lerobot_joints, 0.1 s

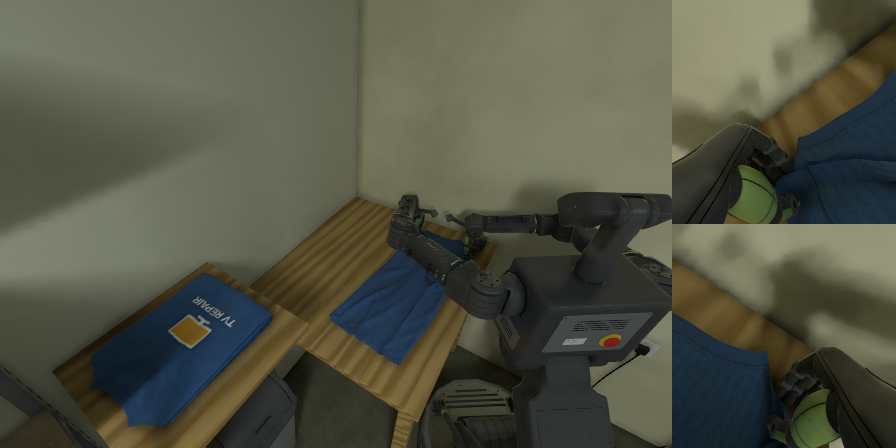R joints 82 1 -95 78 54 -100 120, 517 26 816, -3 5 -100, 74 -67 -5, 19, tips 15 29 124, 21 64 125, 4 63 125, -13 61 122, -27 65 109. L joints 86 32 -100 54 105 -46 -18, 660 214 816, -5 3 -100, -81 58 6, 20, tips 14 -28 124, 21 -64 125, 4 -63 125, -13 -60 122, -27 -64 109. Torso joints 343. Base. Camera -490 596 1745, 80 -1 -60, -3 -100 -2
{"right_j1.pos": 82.1, "right_j2.pos": 1.1, "right_j3.pos": -95.3, "right_j4.pos": 78.5, "right_j5.pos": 53.5, "right_j6.pos": -99.6, "right_j7.pos": 120.3, "right_grip.pos": 20, "right_thumb_x.pos": 15.0, "right_thumb_y.pos": 28.9, "right_thumb_z.pos": 124.3, "right_index_x.pos": 21.5, "right_index_y.pos": 63.6, "right_index_z.pos": 125.4, "right_middle_x.pos": 4.1, "right_middle_y.pos": 63.0, "right_middle_z.pos": 125.1, "right_ring_x.pos": -12.7, "right_ring_y.pos": 60.7, "right_ring_z.pos": 121.9, "right_little_x.pos": -27.5, "right_little_y.pos": 64.7, "right_little_z.pos": 109.1, "left_j1.pos": 86.2, "left_j2.pos": 31.8, "left_j3.pos": -100.5, "left_j4.pos": 54.2, "left_j5.pos": 105.3, "left_j6.pos": -45.6, "left_j7.pos": -18.3, "left_grip.pos": 21, "left_thumb_x.pos": 14.4, "left_thumb_y.pos": -28.0, "left_thumb_z.pos": 124.3, "left_index_x.pos": 21.1, "left_index_y.pos": -63.8, "left_index_z.pos": 125.1, "left_middle_x.pos": 4.2, "left_middle_y.pos": -62.8, "left_middle_z.pos": 125.3, "left_ring_x.pos": -12.6, "left_ring_y.pos": -60.5, "left_ring_z.pos": 122.0, "left_little_x.pos": -27.5, "left_little_y.pos": -64.3, "left_little_z.pos": 109.1, "t1.pos": 343.0, "forward.pos": 0.0, "left.pos": 0.0, "turn_left.pos": 0.0}

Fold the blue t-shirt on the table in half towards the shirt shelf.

{"right_j1.pos": 81.8, "right_j2.pos": 0.9, "right_j3.pos": -95.1, "right_j4.pos": 78.3, "right_j5.pos": 53.9, "right_j6.pos": -99.6, "right_j7.pos": 120.2, "right_grip.pos": 12, "right_thumb_x.pos": 15.0, "right_thumb_y.pos": 32.9, "right_thumb_z.pos": 124.3, "right_index_x.pos": 21.5, "right_index_y.pos": 58.6, "right_index_z.pos": 125.5, "right_middle_x.pos": 4.1, "right_middle_y.pos": 58.0, "right_middle_z.pos": 125.1, "right_ring_x.pos": -12.7, "right_ring_y.pos": 54.7, "right_ring_z.pos": 121.9, "right_little_x.pos": -27.5, "right_little_y.pos": 59.7, "right_little_z.pos": 109.1, "left_j1.pos": 86.0, "left_j2.pos": 32.5, "left_j3.pos": -100.6, "left_j4.pos": 55.0, "left_j5.pos": 105.1, "left_j6.pos": -45.3, "left_j7.pos": -18.1, "left_grip.pos": 13, "left_thumb_x.pos": 15.4, "left_thumb_y.pos": -32.0, "left_thumb_z.pos": 124.3, "left_index_x.pos": 21.1, "left_index_y.pos": -59.8, "left_index_z.pos": 125.1, "left_middle_x.pos": 4.2, "left_middle_y.pos": -57.8, "left_middle_z.pos": 125.3, "left_ring_x.pos": -12.6, "left_ring_y.pos": -54.5, "left_ring_z.pos": 122.0, "left_little_x.pos": -27.5, "left_little_y.pos": -59.3, "left_little_z.pos": 109.1, "t1.pos": 342.8, "forward.pos": 0.0, "left.pos": 0.0, "turn_left.pos": 0.0}
